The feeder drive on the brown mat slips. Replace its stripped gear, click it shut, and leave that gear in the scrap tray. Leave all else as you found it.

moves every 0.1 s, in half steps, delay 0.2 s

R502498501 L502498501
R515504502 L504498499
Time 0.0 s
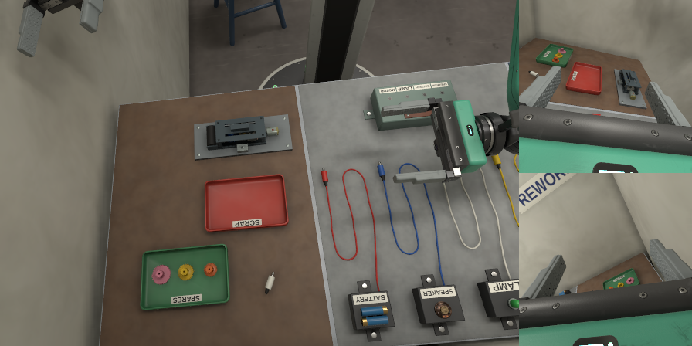C568 R426586333503508400406533500110e444576478 L546631313400507495495494600110e616594401

R533514502500502500500 L505498497501500498500
R558526502502502501500 L509498494
R579536501502502501500 L513498493503498497496
R589542500502502501500e498496500 L514498490503498495500
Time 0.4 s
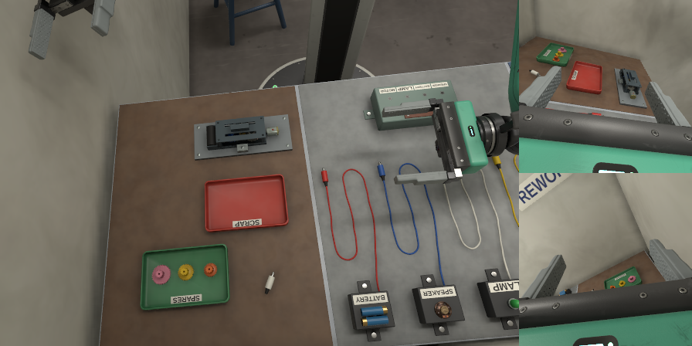C568 R433590333502509400406533501110e446576479 L547630312400509495495493600110e617594401

R595544499505502503497e469492493 L514498488505498495497
R593548499507500504500e468494487 L515498486505498495500
R594548497505498503500e493508481 L515500486504498493497
R596546496507496502500e509516479 L519500485504498493500
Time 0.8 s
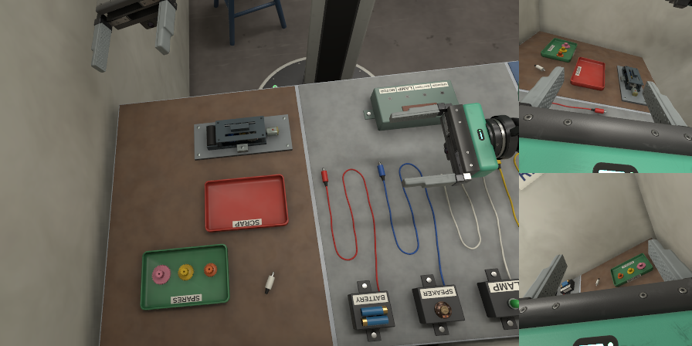C568 R450598332500511401405531504107e446576479 L550630310401512494493490599103e618594400

R597546498507494504500e517520479 L519502485506496492497
R597544498508494506500e521520476 L521502484506496492500
R597544498508492506500 L519502485506496492497
R598544498508492506500 L517502485506498490500
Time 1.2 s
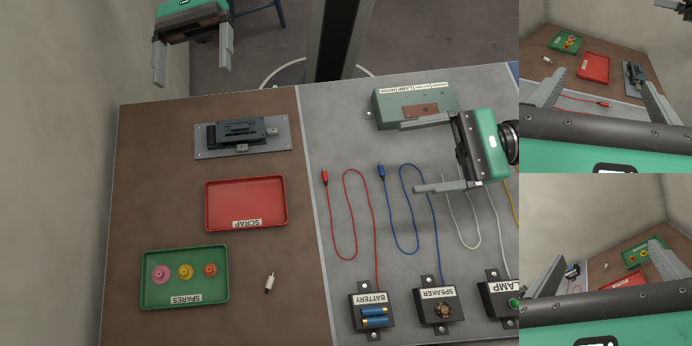C568 R473610331503517401404528502107e449580473 L554631306402519493490486599097e622593397

R598544496508490508497 L517504487506498490496
R598542496510488508500 L517504487504496491500
R598540496510488508500 L516504490504496491496
R598542498511486510500 L515504492504496491500
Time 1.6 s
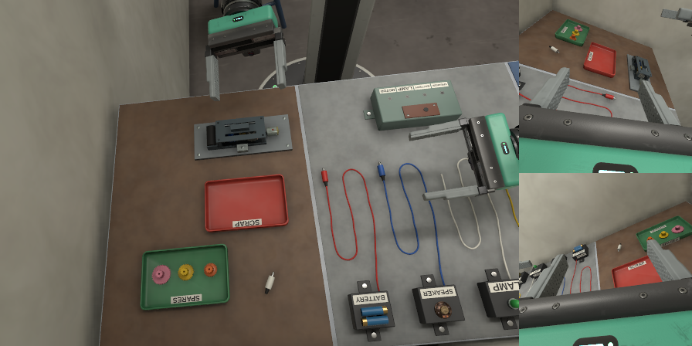C568 R494619330508523403402522497104e455585467 L558632303404525491487483598090e624592395

R600542497511484512500 L515504492504496491497
R600540497511484512500 L513506495504496491500
R600538497513482511497 L512508497504496491497
R600538497513480511500 L510508499502496493500
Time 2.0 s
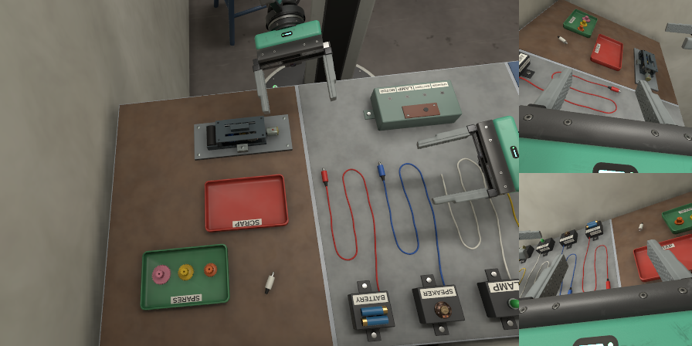C568 R515628329516532406402514488104e460589458 L561633300406532490483481597083e627592395

R600538495513480511500 L508506500502496493497
R600538497514478513500 L507506502502498493500
R602536497516476515500 L505506503500498494500
R598536498516476515500 L503506503500498494500
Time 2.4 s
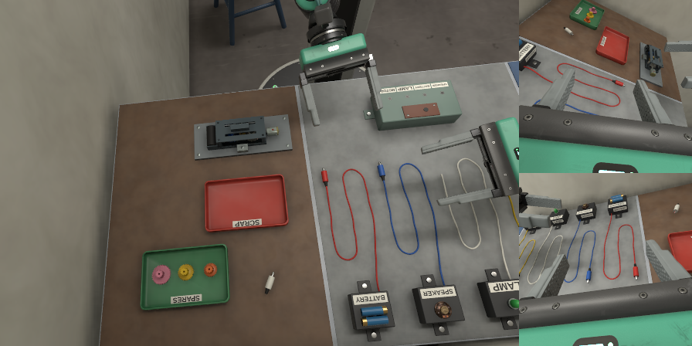C568 R537637328526542413403507475101e463593444 L563635300408538488479480596077e628591395

R597532498514476513500 L503504503501498496500
R579526501513480511500 L503504503500498498500
R556518500510484508500 L501502504500498498497
R533510502505490505500 L499500504
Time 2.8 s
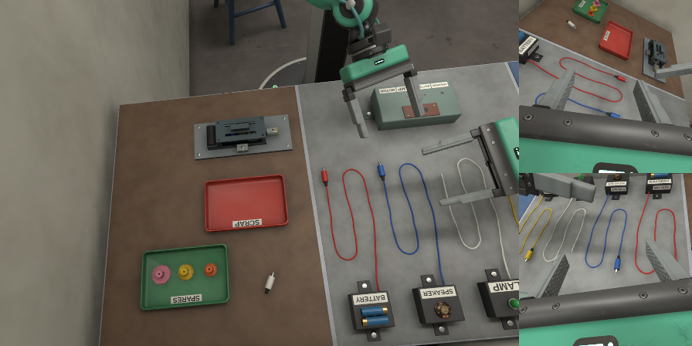C568 R557644327534554423408501460101e468595427 L564637300410540487477480595077e629591396

L499498504
hold
hold
hold
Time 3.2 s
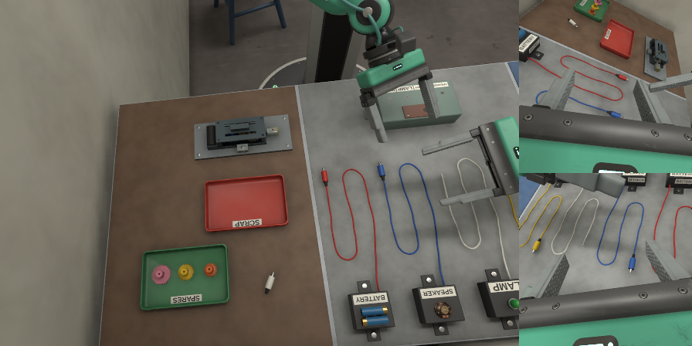C568 R561646328536556426410500456101e469595423 L564637301410541486476480595074e629591397

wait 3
R499496502 L497496503
L497496505
hold
hold
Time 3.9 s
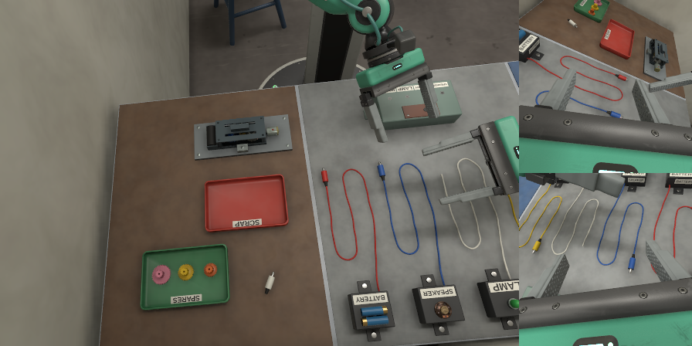C568 R561645327536556426410500456101e469595423 L564637301410541486477480595074e629591397

R499498502
B500496495
B500485483
R495498503 B500470467
B500456453
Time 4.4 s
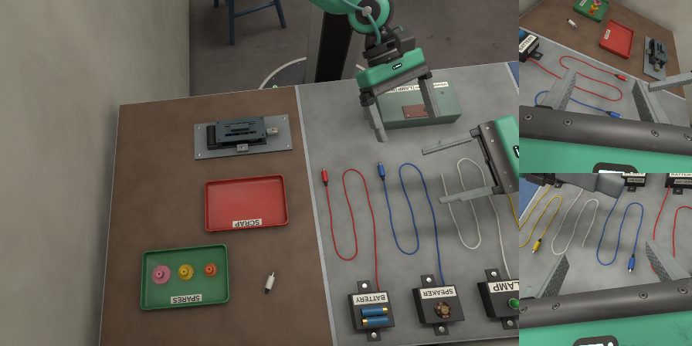C568 R560645327535556425410499457101e466595425 L562637301410541487478480595074e626591396

B499446443
B498441437
B498440435
B498444438
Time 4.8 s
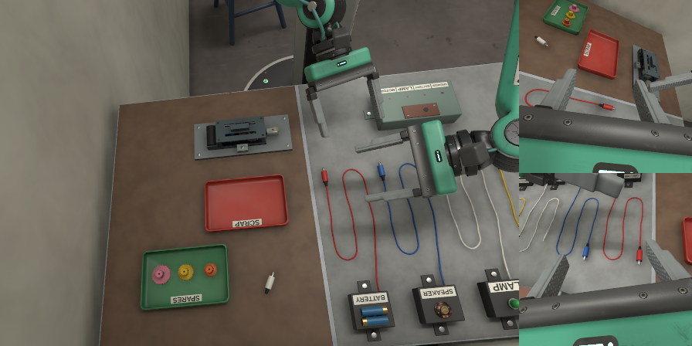C568 R523646331524556421404500471101e444594443 L522637304409541501492480598074e598591389

B499452447
B499464459
B500478475
hold
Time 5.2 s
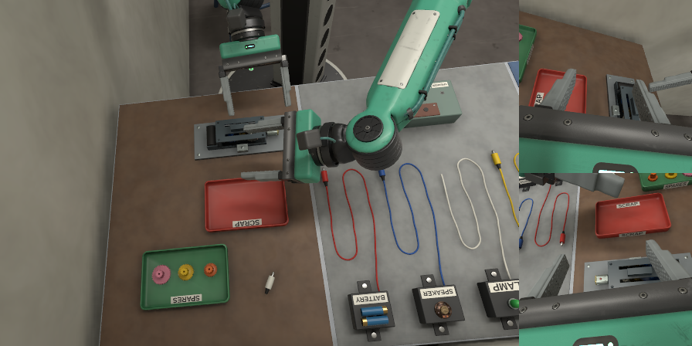C568 R484645343510556418401500487101e428595464 L478637316410541516508480598074e570591386

hold
hold
hold
hold
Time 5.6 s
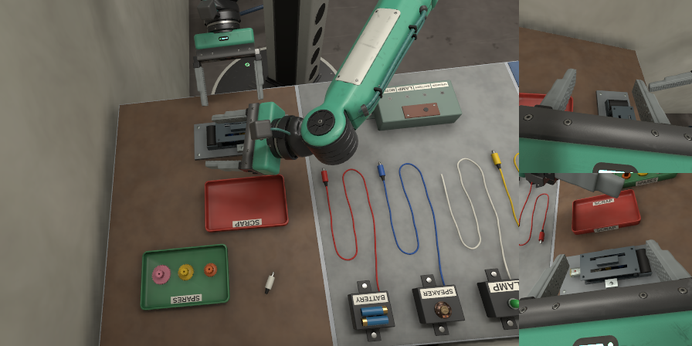C568 R479645344508556418400500490101e426595466 L472637318411541519511480597074e567591386

R494508500500500498487
R498518492500500500466
R502530483
R503536481500500500481
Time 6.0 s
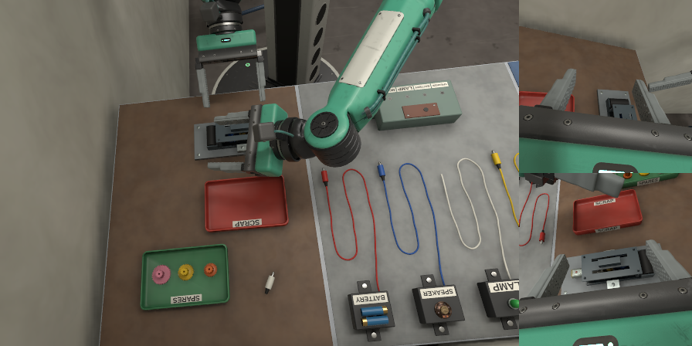C568 R479646344508556418400500490095e426595466 L472637319411541519511480597074e567591386

R500534484
R499528490 L500498502
R499528496
R500530500
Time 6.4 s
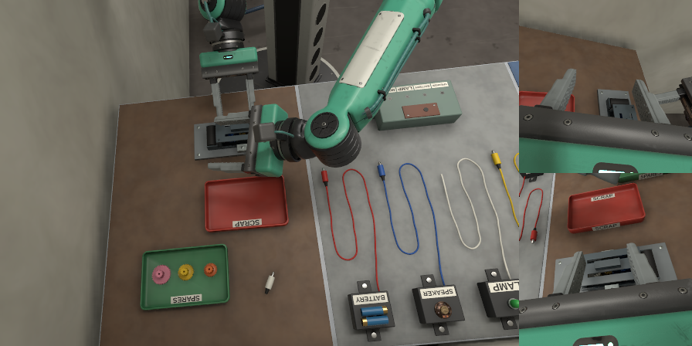C568 R479654340508556418400500490055e430595461 L472637318411541519511480597074e567591386

R500524502
R500518502
hold
R499502502
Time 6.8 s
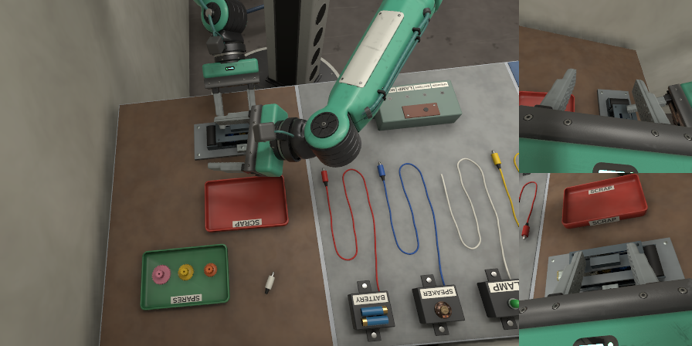C568 R479660339508556418400500490055e434595460 L472637318411541519511480597074e567591386

hold
R499498502500500500460
R500498502500500498460
R500498502500500500460
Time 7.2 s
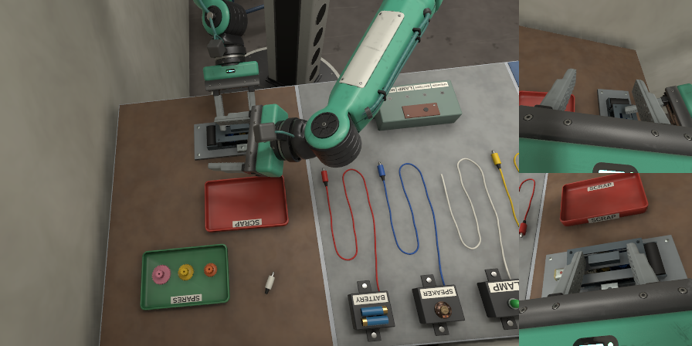C568 R479661339508556418400500490055e434595460 L472637318411541519511480597074e567591386

R494498501500502500490
R494498501500502500490
R494498501500502500490
hold
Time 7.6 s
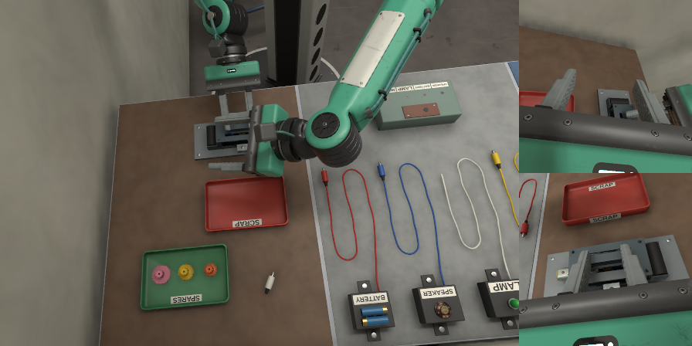C568 R480661339508556418400500490039e434595460 L472637318411541519511480597074e567591386

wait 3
R494490501
R495482503
R495476503
R496474501
R499464502
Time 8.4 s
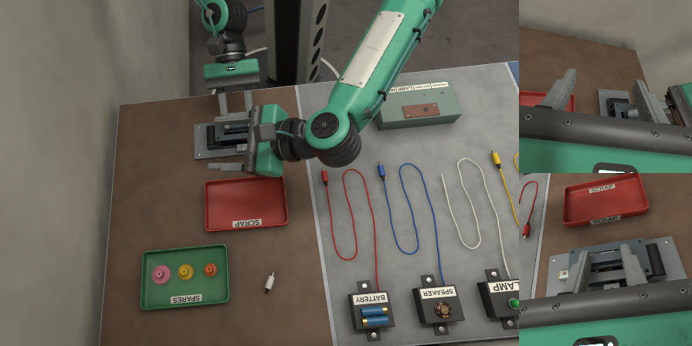C568 R479658339508557418400501491039e432595460 L472637318411541519511480597074e567591386

R493458504
R463466507498510500500
R429480514498522500500e496502534 L499500504500500498493
R409492517500528500500e502502541 L501510510496496493500
